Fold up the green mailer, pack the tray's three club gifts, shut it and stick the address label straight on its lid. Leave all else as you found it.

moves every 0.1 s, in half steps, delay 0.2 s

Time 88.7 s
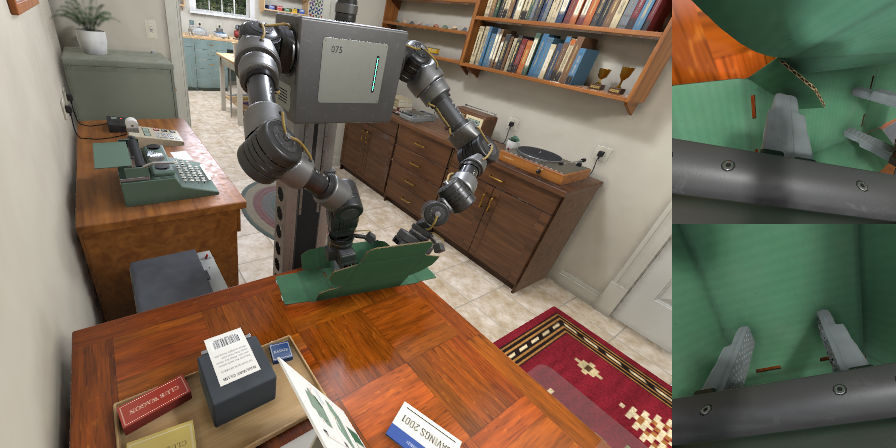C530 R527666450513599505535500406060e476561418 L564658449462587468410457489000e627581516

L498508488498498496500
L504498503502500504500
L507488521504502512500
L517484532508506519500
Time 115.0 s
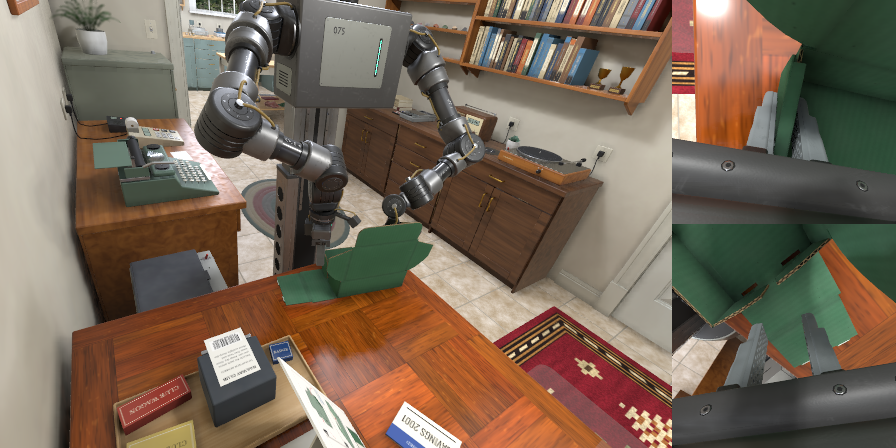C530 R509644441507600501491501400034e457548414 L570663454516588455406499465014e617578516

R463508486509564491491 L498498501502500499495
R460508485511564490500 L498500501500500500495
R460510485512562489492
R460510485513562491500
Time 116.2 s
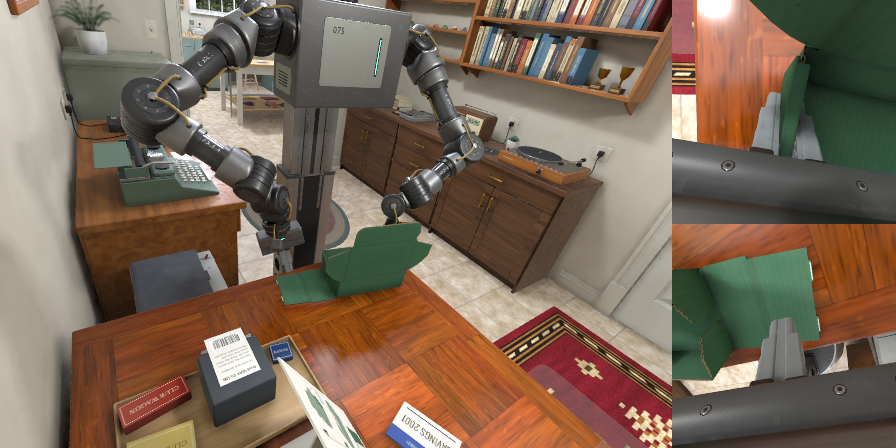C530 R489648433525597502409524466000e418550423 L570662454517588455406500465009e617578516

hold
R497498504 L499496503
L500496504
hold
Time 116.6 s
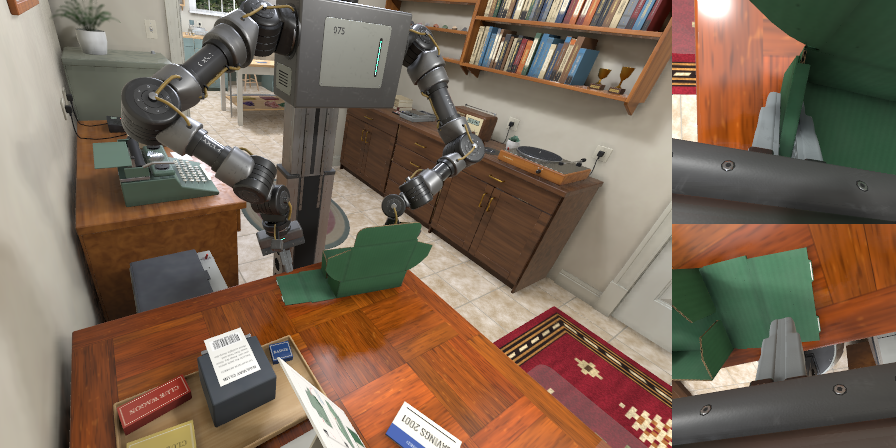C530 R489648433525597502409524465000e418550423 L570662454517588455406500465009e617578516

hold
hold
L497502499495500498507
L497506499489500497500
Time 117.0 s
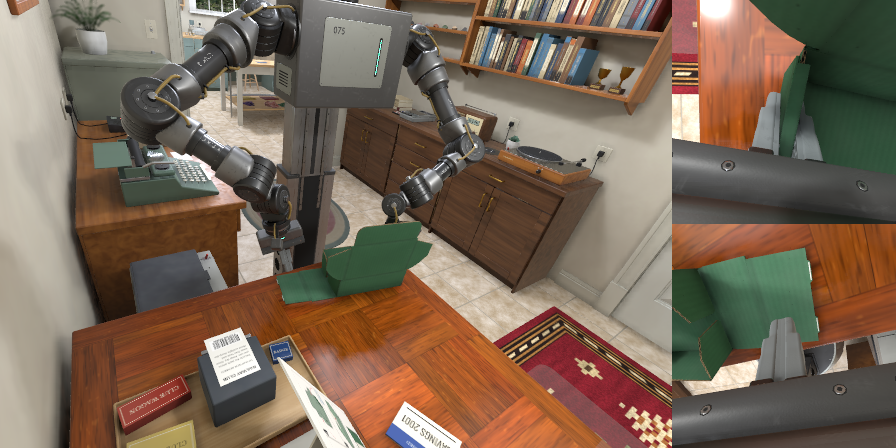C530 R489648434525597502409524465000e417550423 L570662454517588455406500465009e617578516

L497510499486500496500
L500516500486500494500
L501518502489500497500
L501520502495500498500
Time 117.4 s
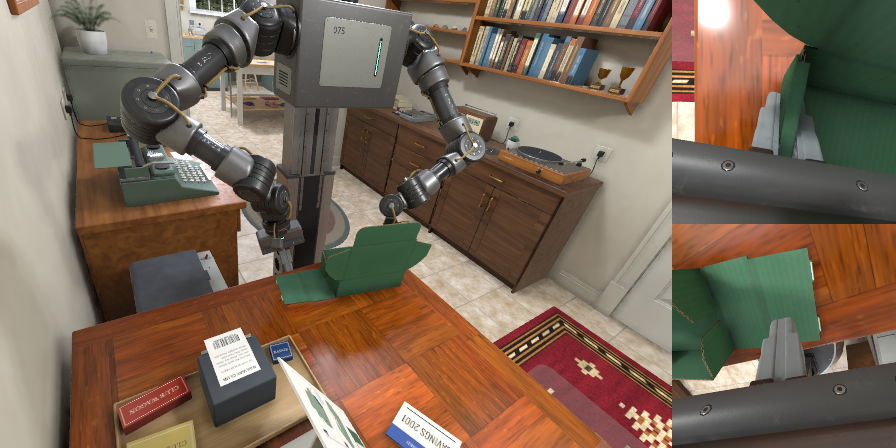C530 R489648434525597502409524465000e417550423 L570663454519584449406500465009e617577515

L502522504
L502522504497500499510
L502522504497500499504
L502522504
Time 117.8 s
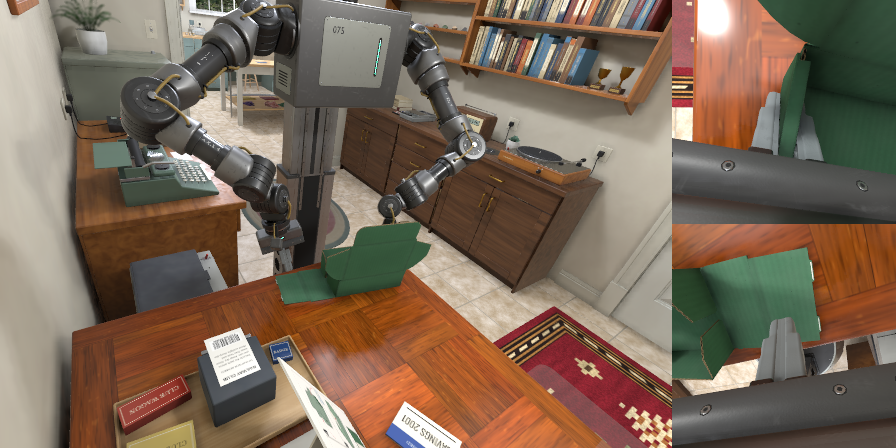C530 R488648434525597502409524465000e417550423 L570663454519583448406500465010e617576513

L502520504
hold
hold
L504504503
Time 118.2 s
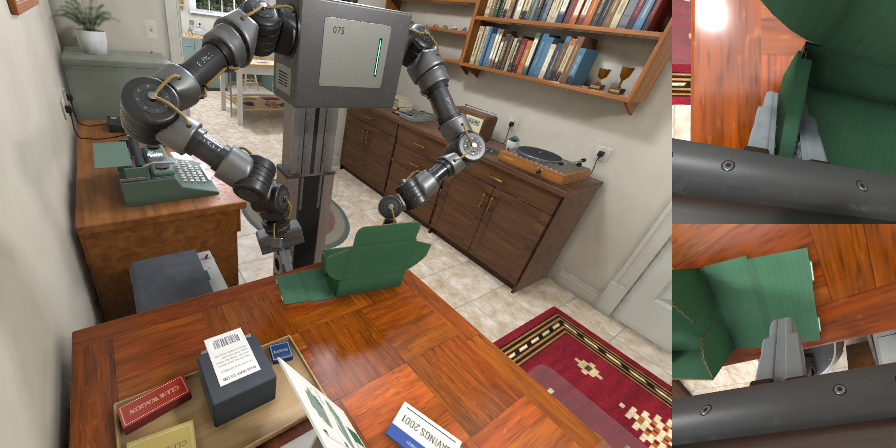C530 R488648434525597502409524465000e417550423 L570664454519584448406499465014e617577514

L503492501494500494487e503488485
L503490501e503488485
hold
L500496500
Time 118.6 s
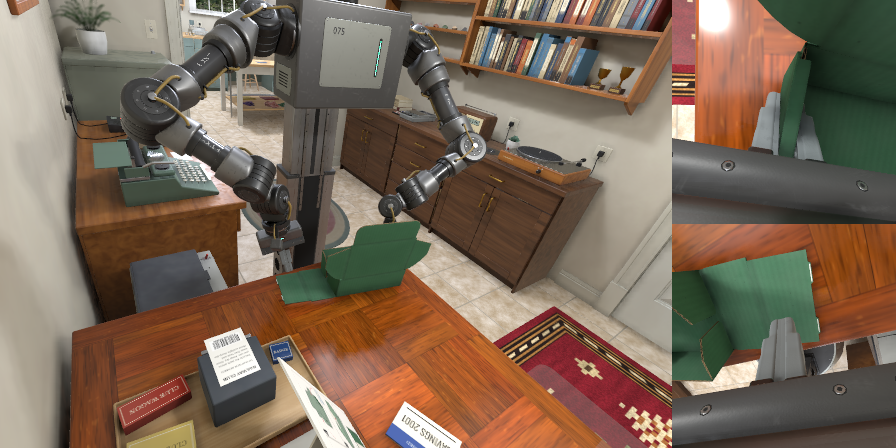C530 R489648434525597502409524465000e417550423 L570663454520583448406500465009e617576513

hold
L499498498498500501500
L500498500501500502506
L500500500506500503500
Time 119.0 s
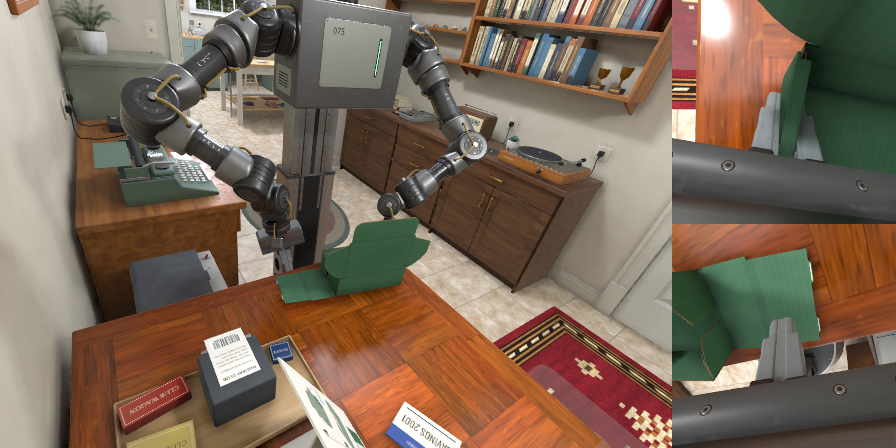C530 R489648434525597502409524465000e417550423 L570662454521582446406500465009e617576512

L501504502509500504500
L501510502501500502500
L498514501492500497500
L499516498
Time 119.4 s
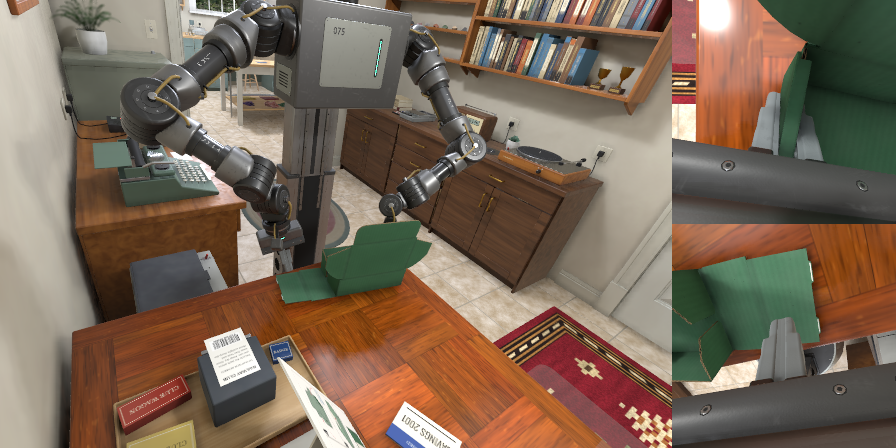C530 R489648434525597502409524465000e417550423 L570663454519584450406500465009e617577514

L500522500
L501524502
L501524502496500497510
L501526502496500497503
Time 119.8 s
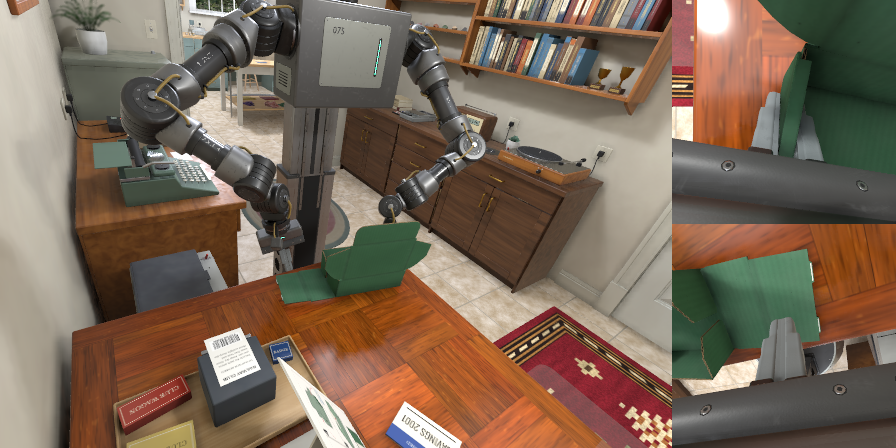C530 R488648434525597502409524465000e417550423 L570664454519583448406500465010e617576513

hold
L501524502
hold
L503524501
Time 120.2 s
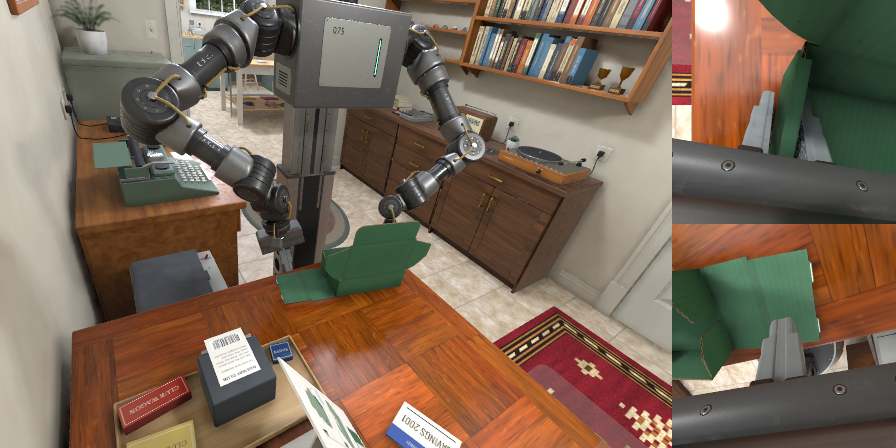C530 R488648434525597502409524465000e417550423 L570664454519584449406500465013e617577514

hold
hold
hold
hold
L503508501493500495495
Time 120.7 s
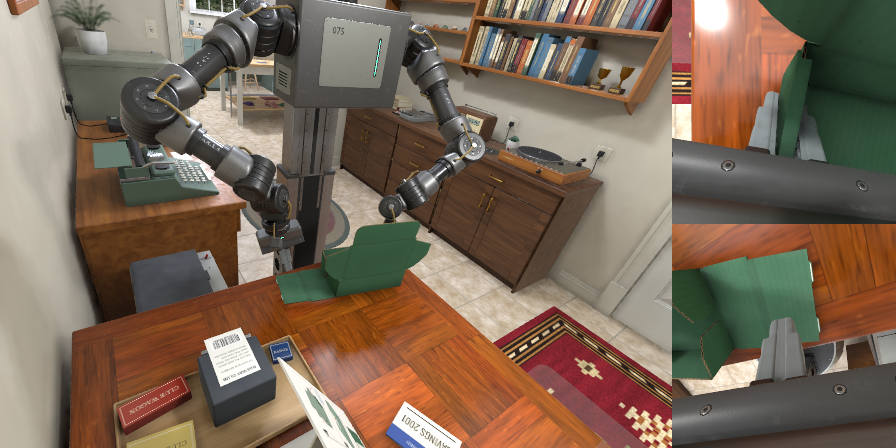C530 R488648434525597502409524465000e417550423 L570664454518584449406499465013e617577514

L504494500
L502492499
R503500496500498500500 L502492499492498497500
R516502475499492503500 L508494498495492498500
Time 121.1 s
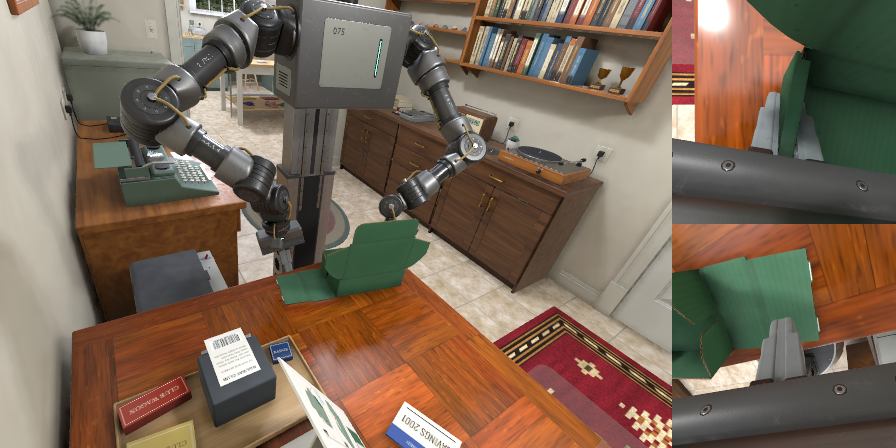C530 R489648434525597502409524465000e417550423 L570663454519584448406500465010e618577514

R531506452498484505500 L516498496497484499497
R542508437498480505500 L520502496500480500500
R543508436498480505500e567494476 L523500497500480500500
R543506436497480506500e571490476 L522500500500480500500
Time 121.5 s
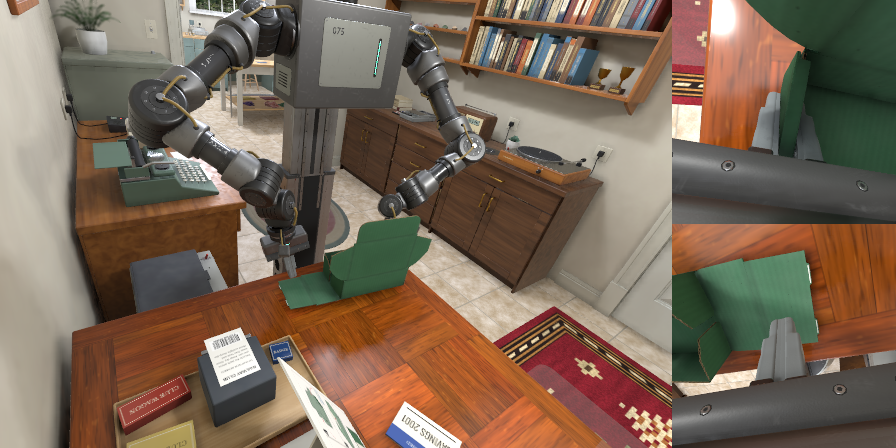C530 R494649425522597504413521456000e425550420 L573663454525583449410500456009e617578516

R540506438497478508500 L521498498500480500500
R540506438499478507500 L521500498499480498500
R540508438498480505500 L520500496497480499500
R537516437497482508500 L520500496497480499500
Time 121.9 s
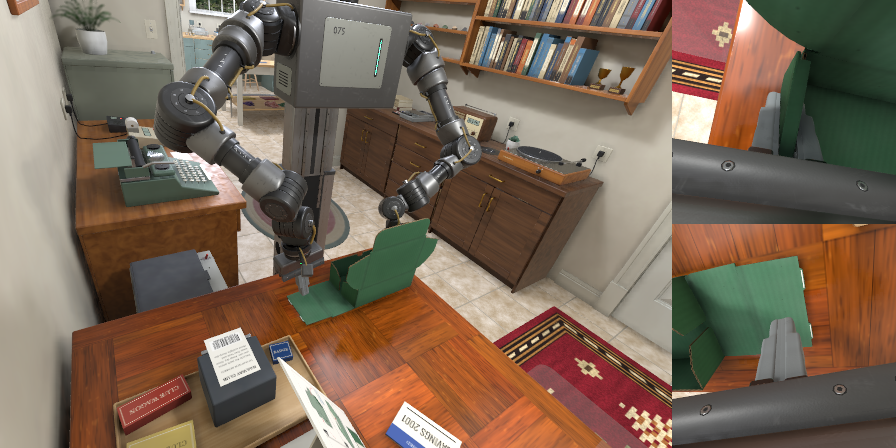C530 R503651412517598506420517443000e440548415 L578663453532582453417500444009e615581519

R529526444498484510500 L521500498499480498500
R509544457498490513500 L513506500
R490556473496496514500 L504512500500496500500
R487542489496498509500 L502512499
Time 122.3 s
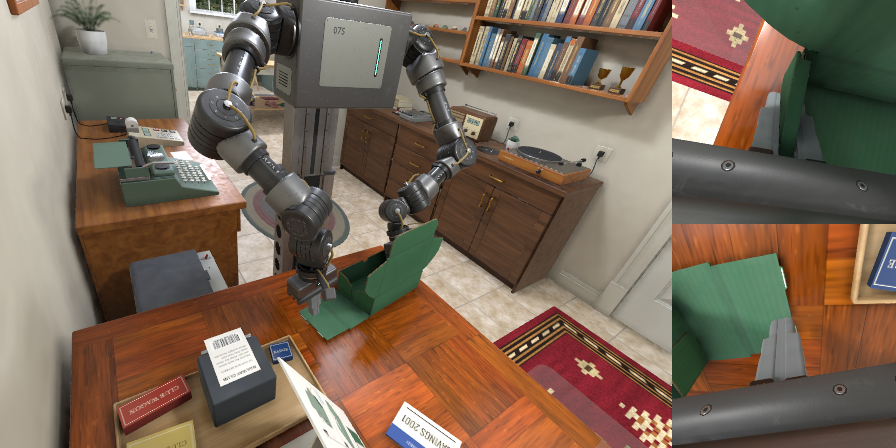C530 R508656400509599507426511434000e457550415 L581663452538582457425500434009e614584521

R494518494
hold
hold
R499512503494502506500
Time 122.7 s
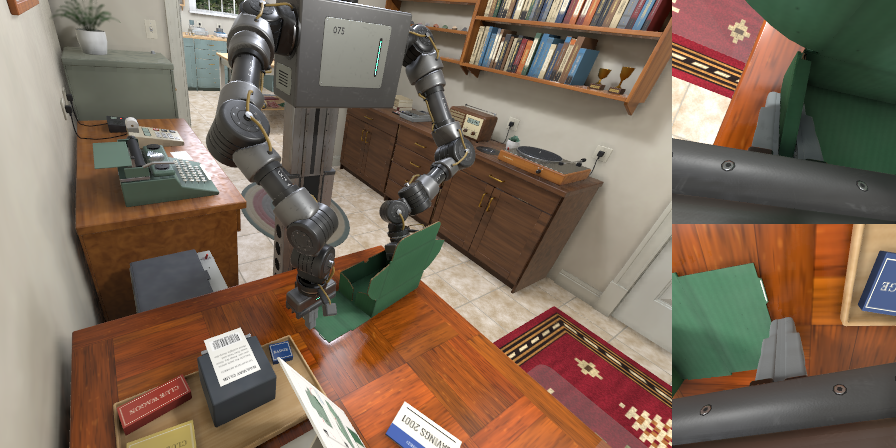C530 R506662398505600505426507433000e461553417 L582663452537583459425500433009e613584522

R497524504489502510500
R499524503491500509500
R503516501
R505510504
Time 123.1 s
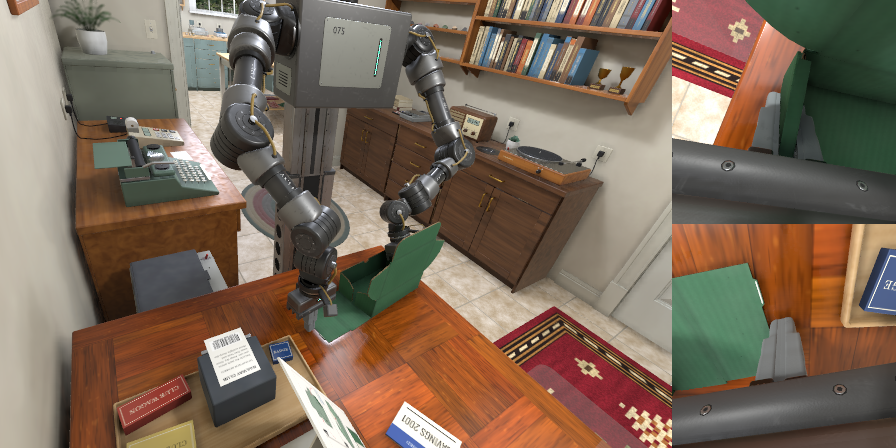C530 R506665399500600500425500434000e464556418 L582663452537583459425500433009e613584522

R506504508
R508500507
R507498505502500499500
R505498502503500496500
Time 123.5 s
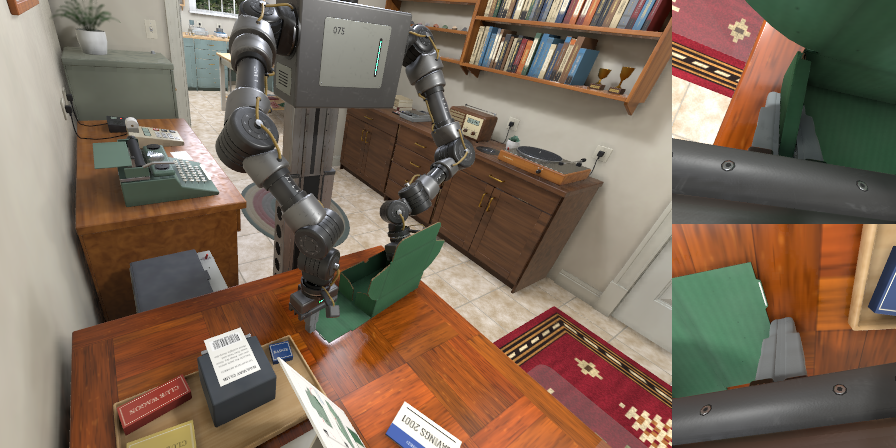C530 R507667400500600499425500434000e465557419 L582663452537583459425500433009e613584522

R505494502507500492500e492490493
R505484504515500485500
R507474505520500478500
R508466507526500473500
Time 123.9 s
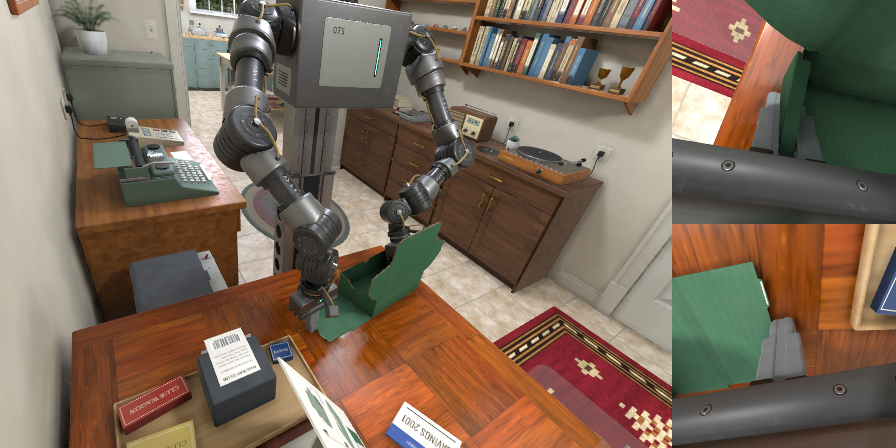C530 R507665400505600505425507434000e463555418 L582664452537583459426500433009e613584522

R512458510530500466500
R516452514531500465500
R521448518531500468500
R525450521528500472500
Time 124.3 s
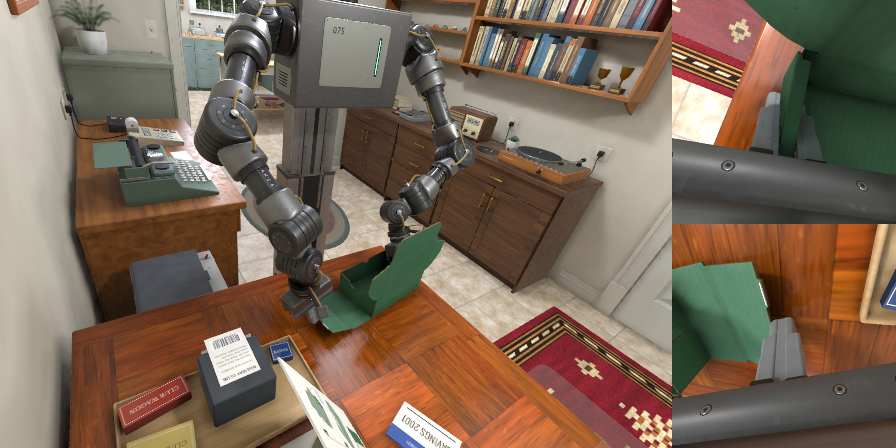C530 R509658401524595521429532437000e455553416 L582664452537583459426500433009e613584522

R526460523521500475500
R525492521510502481500
R520524517501502488500
R517542516494504492500
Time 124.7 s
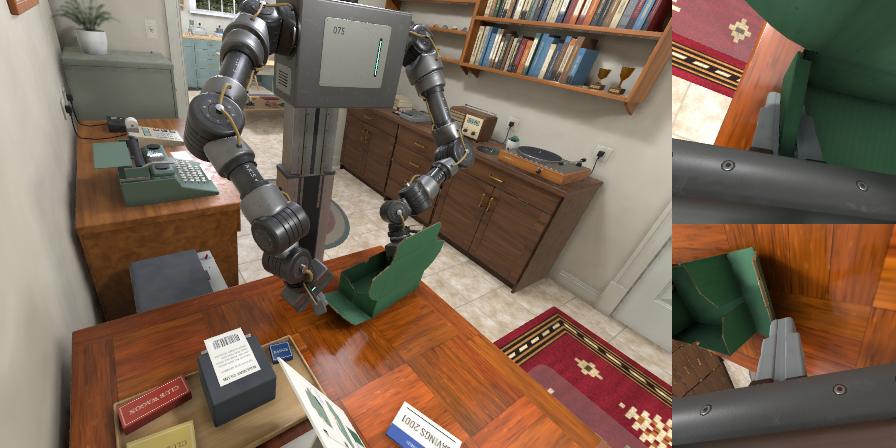C530 R514649406543582537439557445000e449553416 L582664452537583459426500433009e613584522

R518540517489504492515
R519522519486504494500
R518490513482506496535
R517474511481508494500
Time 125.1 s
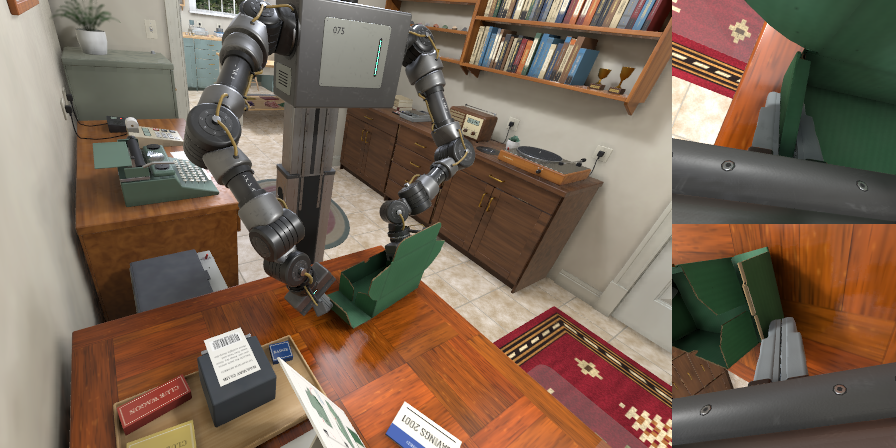C530 R518655409549582530441556443014e446558419 L582664452537583459426500433009e613584522

R519472515481506494527e457488500
R522476516485504497500e472490499 Le500490482
R524478515489504497521
R525480518494504497500
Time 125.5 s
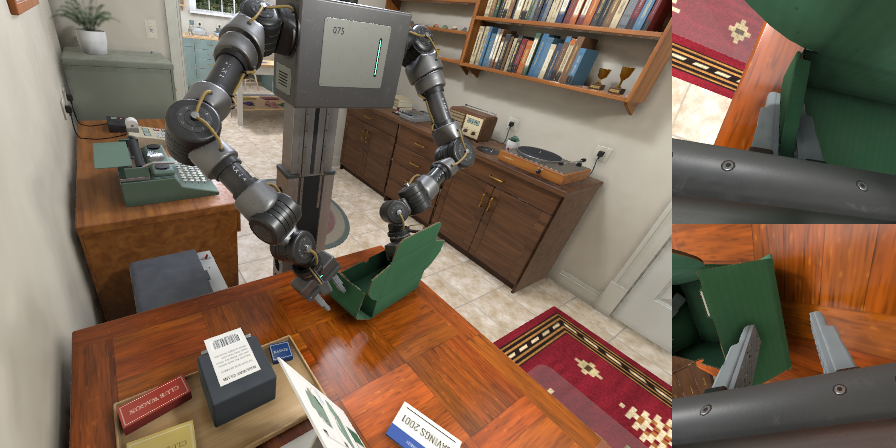C530 R522649412552584517440550438055e437556420 L582663452537583458425500433009e613584521

R528482524495502496506
R534486530500500496500
R540492533
R541504535504498495500
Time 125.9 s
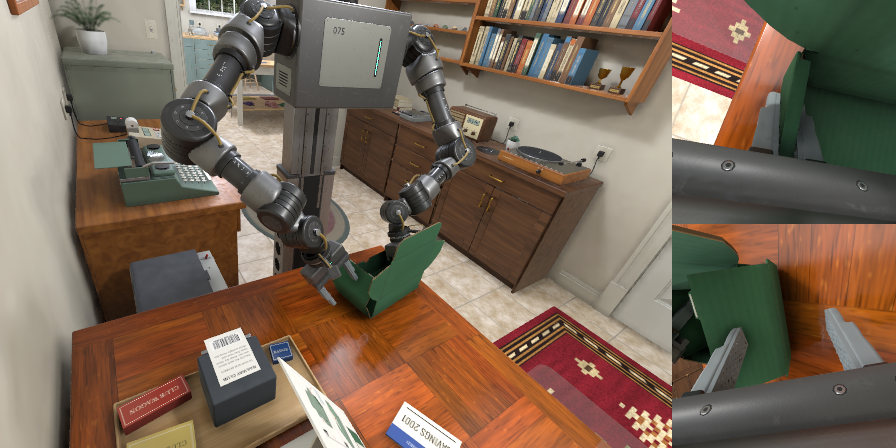C530 R528645417555582513440550437074e437557420 L582663452537583459425500433009e613584520

R542512537506498494500
R533512532
R527510526500500500488
R520510521494502506500e525504500
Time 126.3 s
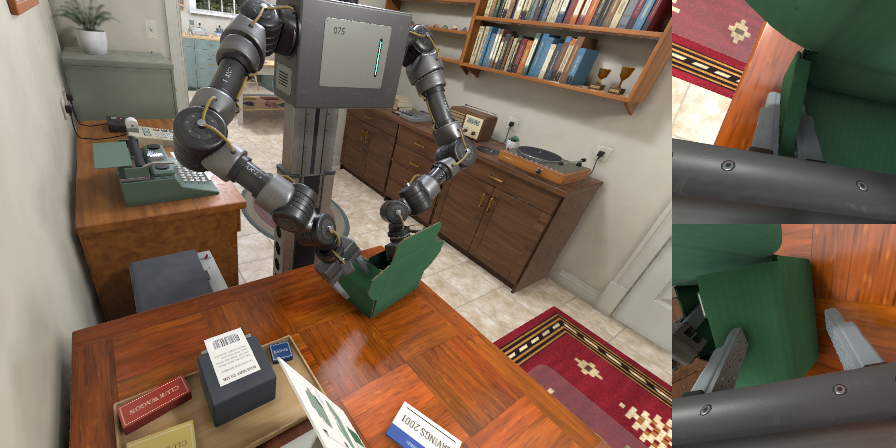C530 R535646423557581516442553438074e441560421 L582664452537583459425500433009e613584520

R516514517489502513482
R510518511483504520500
R506524506482504521496
R501522502478504523500
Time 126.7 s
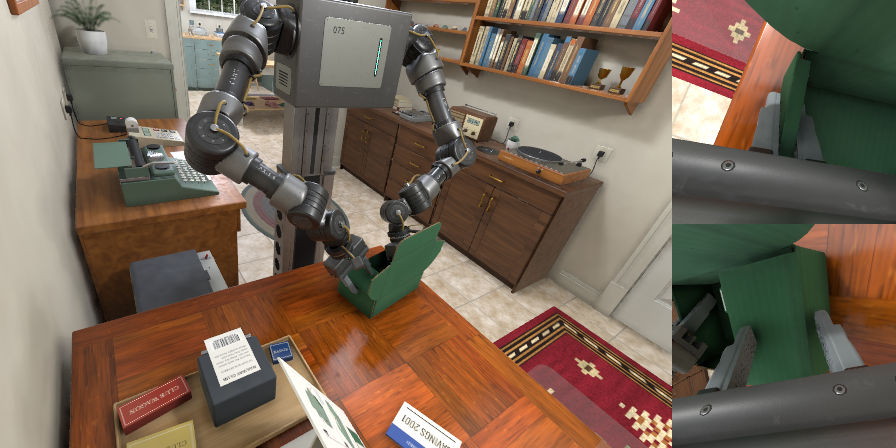C530 R540649428551586509437544436056e448562422 L582664452537583459425500433009e613583520

R499522498477504521494
R502520495474506516500
R507522487474506511493
R509520479475504504500
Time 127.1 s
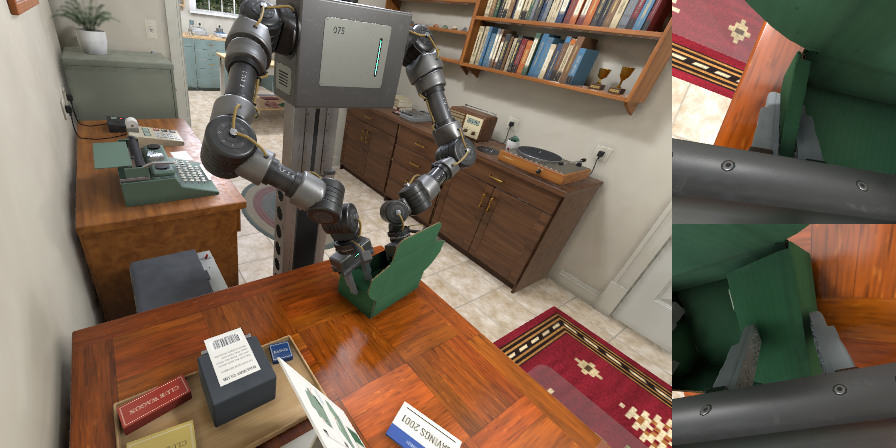C530 R540653428539592495430526433047e455563422 L582664452537583459425500433009e613583520

R515520476477504499500
R515528476478504500500e523516513
R516534475477506503500e534516514
R516534478480504504500
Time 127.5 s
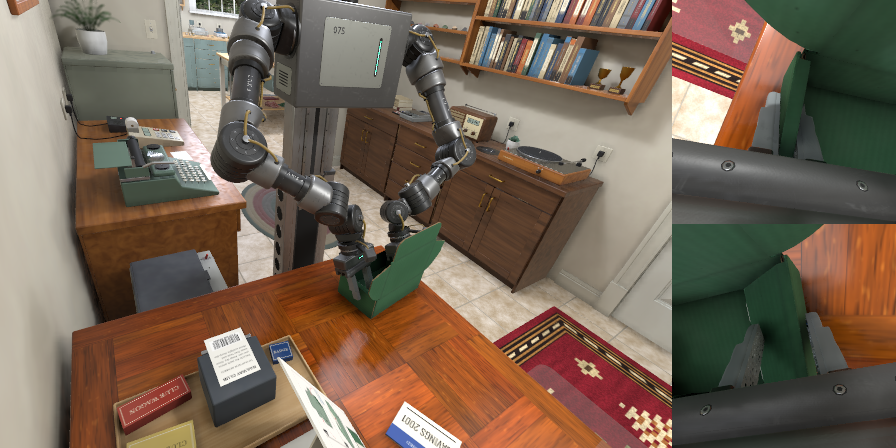C530 R542657424536591478428512432041e459566424 L582663452537583459426500433009e613583520

R512526485483504502491
R505514488489502501500
R497506490494502501479
R493502490
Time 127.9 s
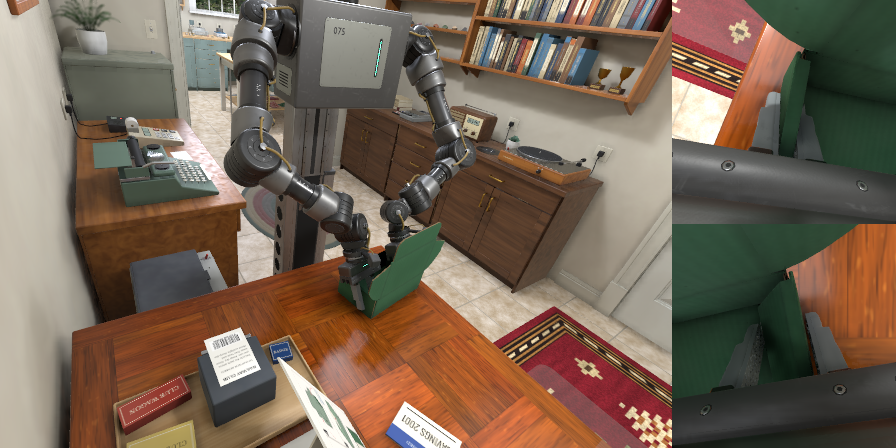C530 R545663420533588464425501433039e466570427 L582663452537583459426500433009e613584521

R490500489500500500490
R490500489499500503490
R492500489497502504490
R493500490499502503490
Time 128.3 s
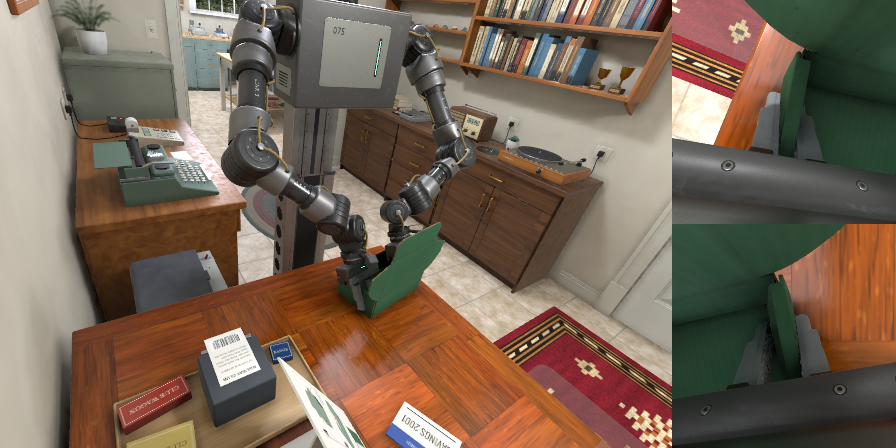C530 R543662419534587465426502433021e465569427 L582663452537583458426500433009e613584520

R496500493499502503492
R498500496497500504494
R501500497498500501495
R502500499500500500495
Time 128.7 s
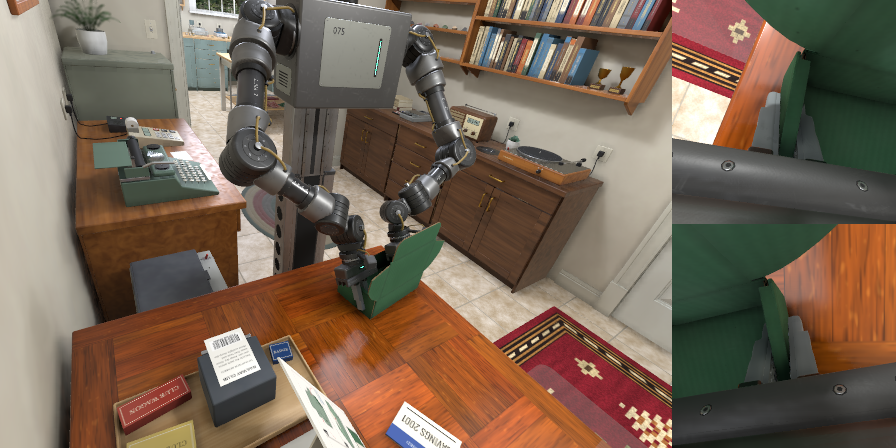C530 R542662418533587464425501434009e464569426 L582663452537583458426500433009e613584520

R502500499500502500495
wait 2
R503500496495500496507
R503502496492500493500
R503510496487502489500
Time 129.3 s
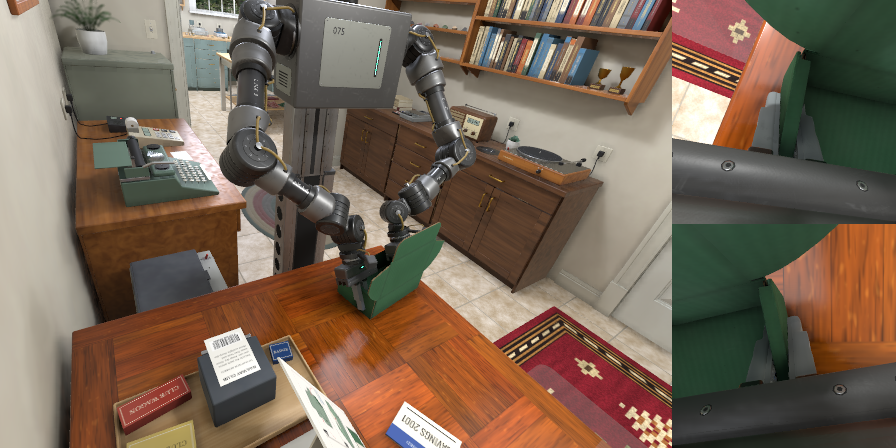C530 R542662418533587464426500433009e464569426 L582663452537583458426500433009e613584520

R501516497487502489500
R498520501
R496522502
R496522502
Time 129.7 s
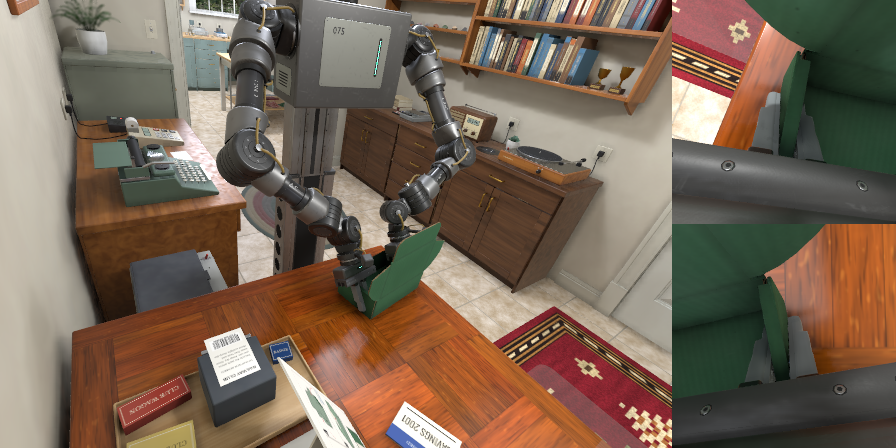C530 R543663417538582458425500433010e462570427 L582663452537583459426500433009e613584520

R496522502497500499510
R496522502497500499503
hold
hold
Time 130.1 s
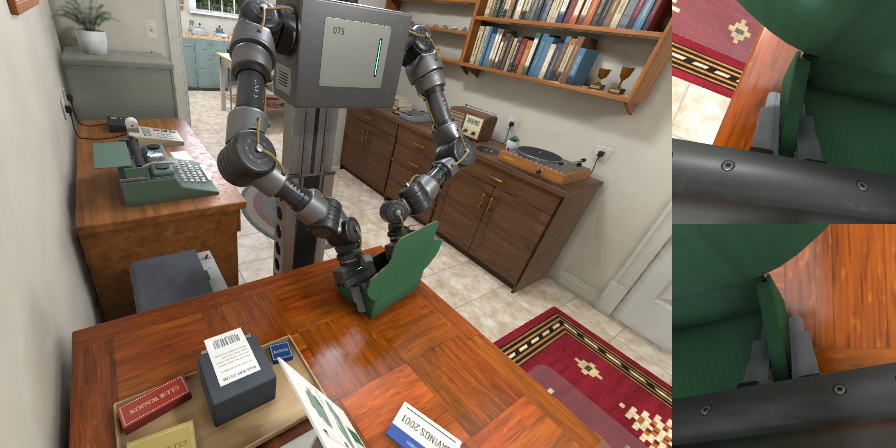C530 R543664417538582458425500433019e463570427 L582663452537583458426500433009e613584520

hold
R497520499
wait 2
R499516498496500497495 L494494506498502496515
R499512498 L487478514
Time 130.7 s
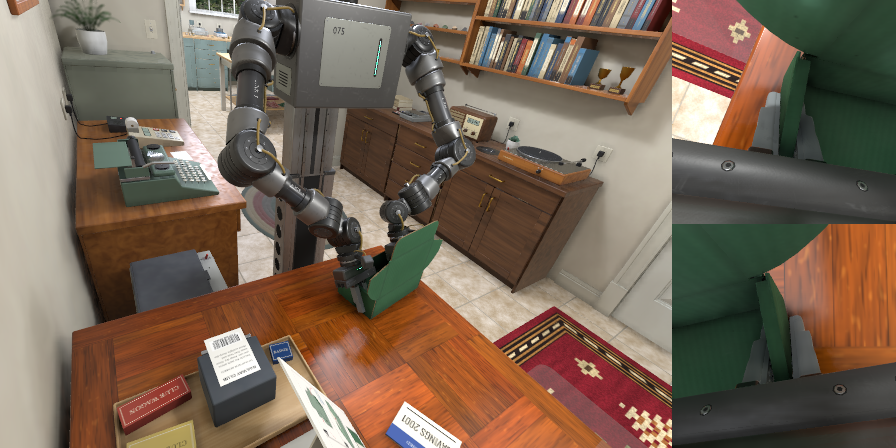C530 R543664417537583458425500434013e463570428 L582663452537583458426500433009e613584520

R501512497495498496500 L473448526
L462420540496510502511
R498512496 L486424546500530504500
L513442543505550509494
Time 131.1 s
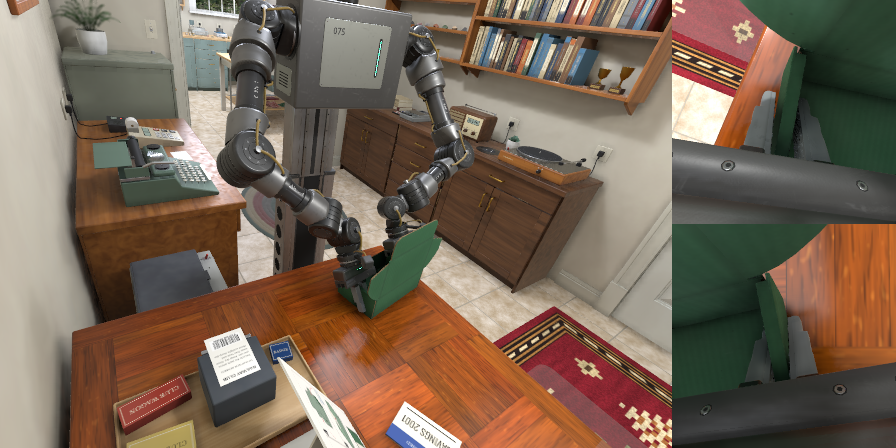C530 R543664418538583460426501433010e462570427 L579659455538583459426501433024e613586523

L535458536506562511500
L549468542502566508494e615420555
R479514473490506503505 L558470546500568504500e618402556
R492514497496500497505 L545470530495570507500e596408558
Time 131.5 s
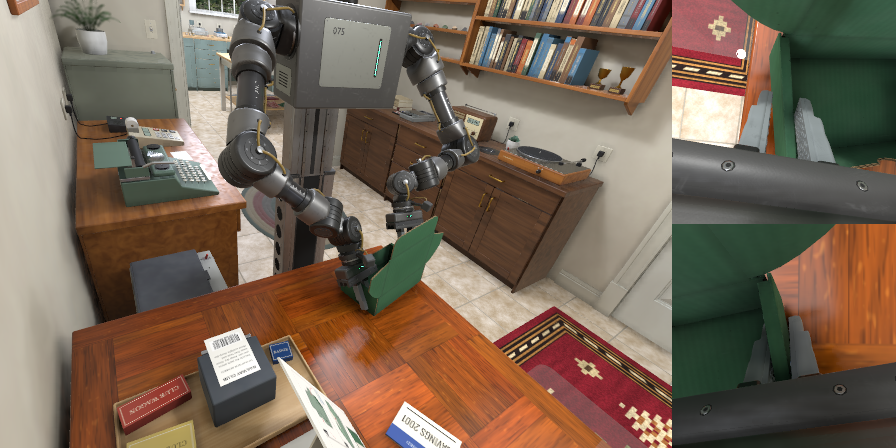C530 R545664420541583462427504431011e463571428 L578646463518585451409495458024e625583537

R494514497 L545474508490568507500e572424555
L548474488488568507500e557430540
L555474467485568506500e542438516
L559476453483566507497
